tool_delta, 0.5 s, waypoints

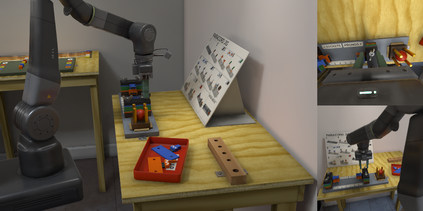R -61 469 1357, 0 100 0, 15 0 -99, 36. Base. Camera 1395, -1 36 93, 100 2 0

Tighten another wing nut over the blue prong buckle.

R490468495500500500500 B500500500
